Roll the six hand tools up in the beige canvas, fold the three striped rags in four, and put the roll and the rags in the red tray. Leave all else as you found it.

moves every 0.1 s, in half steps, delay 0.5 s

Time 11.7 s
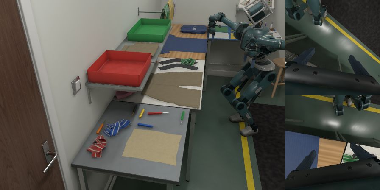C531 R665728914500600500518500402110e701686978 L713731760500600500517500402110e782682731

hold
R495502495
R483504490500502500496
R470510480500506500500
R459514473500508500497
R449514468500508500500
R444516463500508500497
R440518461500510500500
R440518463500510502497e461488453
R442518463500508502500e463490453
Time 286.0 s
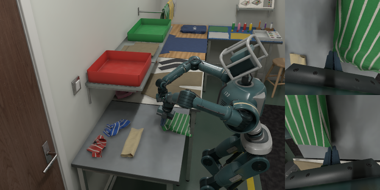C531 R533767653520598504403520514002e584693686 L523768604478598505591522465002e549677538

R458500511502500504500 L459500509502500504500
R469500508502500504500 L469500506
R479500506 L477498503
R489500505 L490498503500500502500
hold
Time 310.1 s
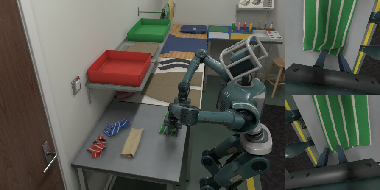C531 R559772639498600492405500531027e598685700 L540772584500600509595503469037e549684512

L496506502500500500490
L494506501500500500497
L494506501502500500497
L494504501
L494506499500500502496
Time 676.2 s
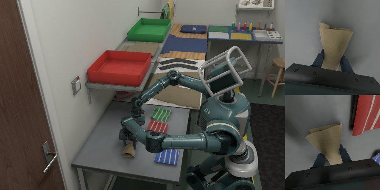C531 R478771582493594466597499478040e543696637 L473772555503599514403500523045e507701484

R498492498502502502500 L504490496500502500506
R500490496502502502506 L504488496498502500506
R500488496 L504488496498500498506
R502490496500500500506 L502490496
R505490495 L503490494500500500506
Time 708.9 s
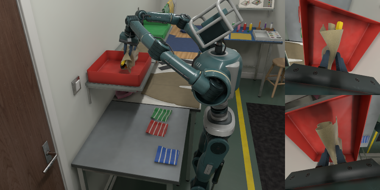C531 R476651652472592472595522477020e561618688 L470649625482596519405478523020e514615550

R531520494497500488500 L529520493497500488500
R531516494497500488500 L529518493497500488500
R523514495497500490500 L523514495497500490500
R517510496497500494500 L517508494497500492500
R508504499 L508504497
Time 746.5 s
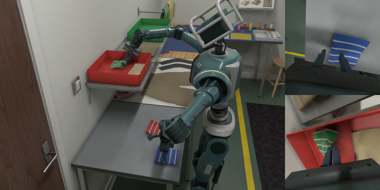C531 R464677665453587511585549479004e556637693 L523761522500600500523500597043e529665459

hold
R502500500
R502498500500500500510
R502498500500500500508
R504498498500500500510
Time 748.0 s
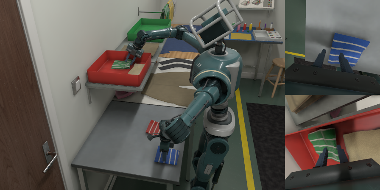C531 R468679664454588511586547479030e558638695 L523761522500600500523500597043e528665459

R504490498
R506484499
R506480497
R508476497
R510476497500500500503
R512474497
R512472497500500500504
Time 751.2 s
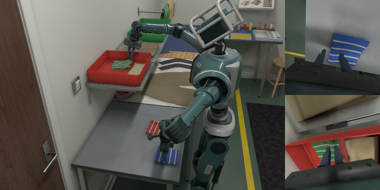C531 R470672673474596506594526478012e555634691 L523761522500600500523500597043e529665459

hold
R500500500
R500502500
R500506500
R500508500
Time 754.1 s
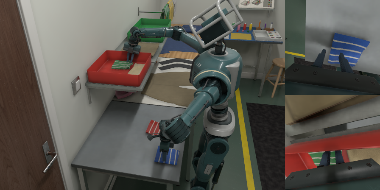C531 R469681674477597506594524478017e553638691 L523761522500600500523500597043e529665459

R516462482500500502505
R517462478500500504500
R519462478502500502503
R518466480502500502500
R514470482
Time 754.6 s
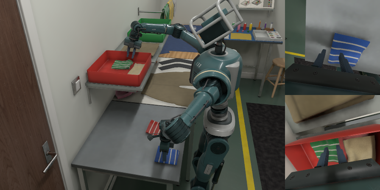C531 R471671671477597506594524477025e554634690 L523761522500600500523500597043e529665459

R512478487
R507484489
R505492495
R502498498500500500503
hold
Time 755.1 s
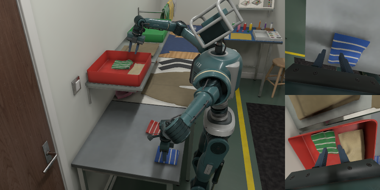C531 R476661666474596507594527477033e556630690 L523761522500600500523500597043e529665459

hold
hold
hold
R515500494494500497500
R532498486491498495503
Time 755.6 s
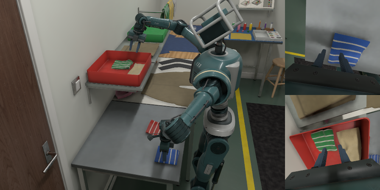C531 R478658664474596507594527477036e556628690 L523761522500600500523500597043e529665459

R551494478485498490500
R564492471482498486504
R574492466478498485500
R583494463476496483500
R587496462476496481500e539506525
R585500462480498484500
R581514463495498489500
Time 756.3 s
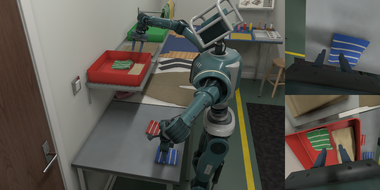C531 R484657661478598500595521476039e559629692 L523761522500600500523500597043e529665459

R577526465511498493503
R573532464515500494500
R568538466517500494500
R556550468515496496500
R540564470510492497500
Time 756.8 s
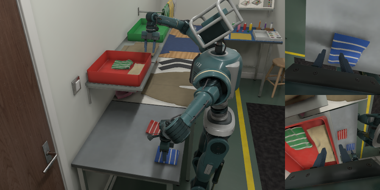C531 R506656651492598479597503476040e569631699 L523761522500600500523500597043e528665459

R523576474506488497500
R511582477504486498500
R505584478502486500500
R505582478502486500500e480522496
R505584478504484500500e477522493
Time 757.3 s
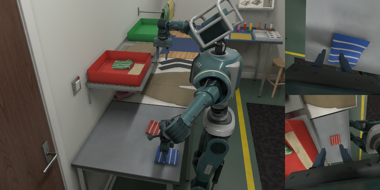C531 R525666641497600492598501478043e573632701 L523761522500600500523500597043e528665459

R505584478504484500500e471526489
R505582478504486498500
R504580480502484498500
R500572482502476500500
R496562481500470502500
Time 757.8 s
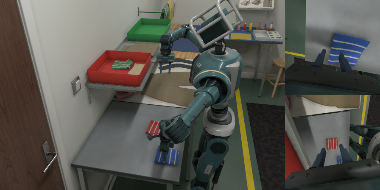C531 R528688635499600496600501490043e568638700 L523761522500600500523500597043e528665459

R494554483500468502500
R496552485500466500500
R494552485500468500500
R494554483500468500500e478520483
R494552483500466500500
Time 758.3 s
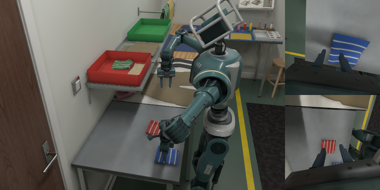C531 R529711629500600500600500508043e559647697 L523761522500600500523500597043e529665459

R494552483500466502500
R494554483500468502500
R494552485500468500500
R493548487500468500500
R491544491500466500500
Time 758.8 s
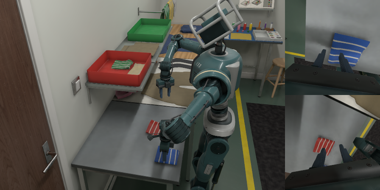C531 R528726624500600500592500538043e553654693 L523761522500600500523500597043e529665459

R489542493498466500500
R489538495500468502500e487508486
R489536495500468502500
R487536494500466500500
R489538495500466500500
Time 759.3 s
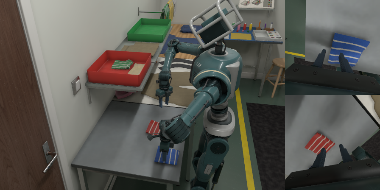C531 R526740620500600500576500565043e548661688 L523761522500600500523500597043e528665459

R488536497500468500500
R488534497500472500500
R488530497500474502500
R492522497500478502500
R496516498500486500500
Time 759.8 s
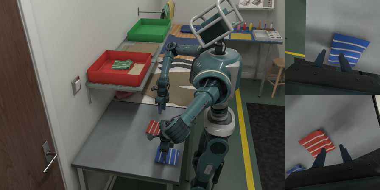C531 R523751619500600500551500586043e544665683 L523761522500600500523500597043e528665459

hold
R498502500500498500500
hold
hold
hold
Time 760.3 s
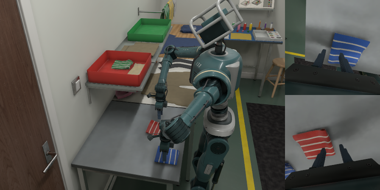C531 R520760618499600500526500597043e542669680 L523761522500600500523500597043e528665459

R500502498
R498506498
R498508498
R498510496
R498510496
R496510496
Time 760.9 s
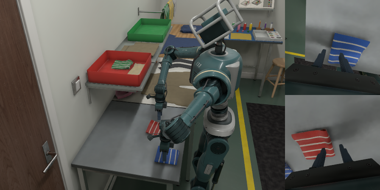C531 R519761618500600500523500597043e542669679 L523761522500600500523500597043e528665459

R496510496500498500500
R498510496
R498510498
R498510498
R498512498
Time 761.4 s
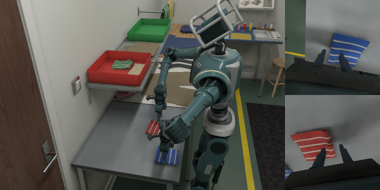C531 R519763617500600500523500597043e541671678 L523761522500600500523500597043e528665459

R498512498
R498510498
R498510498
R498510498
R498510498
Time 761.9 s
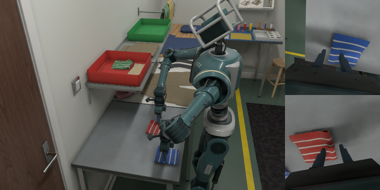C531 R518766616500600500522500597043e541673676 L523761522500600500523500597043e528665459

R498512498
R500512498e496500496
R500510500
R500510500
R500512500
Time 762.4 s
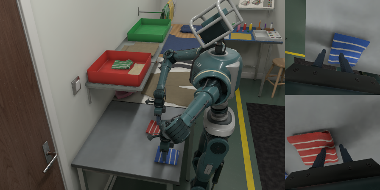C531 R517769615500600500522500597043e540675675 L523761522500600500523500597043e528665459

R500510500498498500500
R500500500500500500500
hold
hold
hold
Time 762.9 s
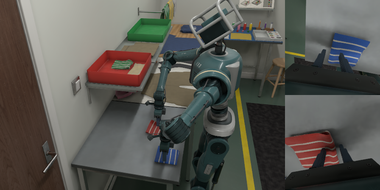C531 R517772615500600500522500597043e540676673 L523761522500600500523500597043e529665459

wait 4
R500502500
hold
R500504500498498500494
R500504498
R500502498500500498494
R500502498
R498504498502502500490
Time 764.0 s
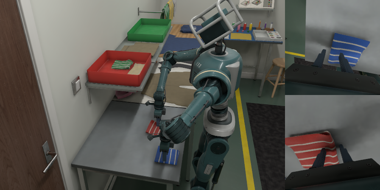C531 R517772615500600500522500597043e540676673 L523761522500600500523500597043e529665459

R498504496502502500490
R498502496502500500496
R499504494
R499504494500500500492
R499502494
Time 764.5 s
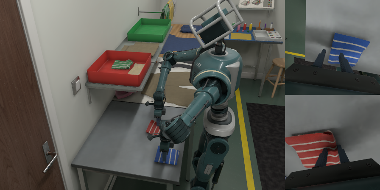C531 R517773614500600499521501598032e540676673 L523761522500600500523500597043e529665459

R499504492500500500496
R499504492
R501504494500500500494
R501502494498500498494
R501506494
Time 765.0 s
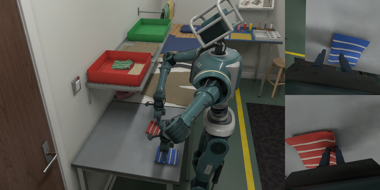C531 R517772613500600500522500598014e539677672 L523761522500600500523500597043e529665459

R501506492500500500500
R501504492
hold
R502504496500500498490
hold
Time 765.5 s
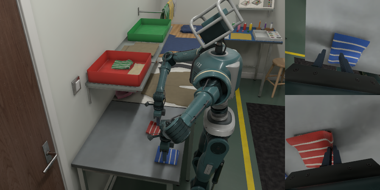C531 R516772612500600500522500598006e539677671 L523761522500600500523500597043e529665459

R504506498
R504506500
hold
hold
R502494498
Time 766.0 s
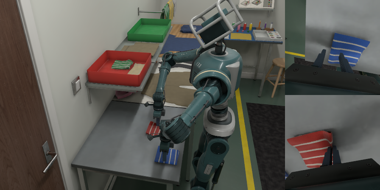C531 R516771610499600500522500598004e538677670 L523761522500600500523500597043e529665459

R504486496
R503476494
R499464492
R499456488
R502456484500502500500
R502456480500506500500
R501456478500510500500
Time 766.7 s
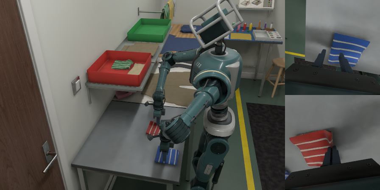C531 R516770610500600500522500598003e538676670 L523761522500600500523500597043e529665459

R501456476500512498500
R501456474500512498500
R503458474500520500500e489480489
R505462478500526500500e491480491
R504464480500530500500
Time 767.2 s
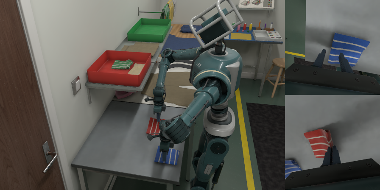C531 R516758606500600500524500597003e536671671 L523761522500600500523500597043e529665459

R506468483500532500500
R508470487500532500500
R507474491500532500500
R506478497500532498500
R508482499500534498500
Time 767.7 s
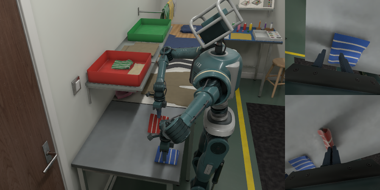C531 R517747599500600500540500592003e534666668 L523761522500600500523500597043e529665459

R508484501500532500500
R508484503500532500500
R508484503500532500500
R508484501500532498500
R508486501500530498500
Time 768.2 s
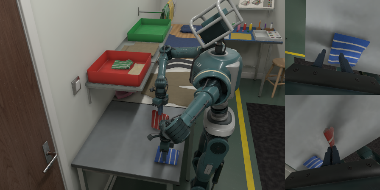C531 R519739596500600500566500576003e533664667 L523761522500600500523500597043e528665459

R506488501500526500500e500490502
R504490502500520500500
R504492500500514500500
hold
hold
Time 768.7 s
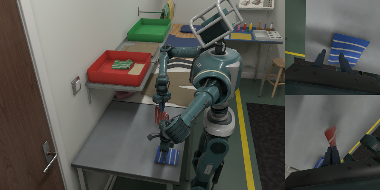C531 R521734597501600500586500552003e534663669 L523761522500600500523500597043e528665459

hold
hold
hold
hold
hold
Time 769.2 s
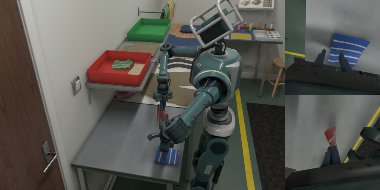C531 R522732597500600499593500537003e534662669 L523761522500600500523500597043e529665459

hold
hold
R500500500500502500500
hold
hold
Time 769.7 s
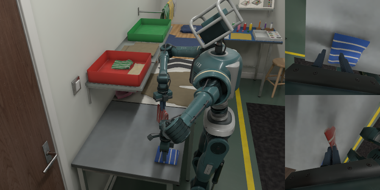C531 R522732597500600499593500537003e534662669 L523761522500600500523500597043e529665459

hold
hold
hold
hold
hold
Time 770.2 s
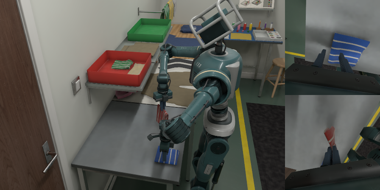C531 R522732597500600499593500537003e534662669 L523761522500600500523500597043e529665459

hold
hold
hold
hold
hold
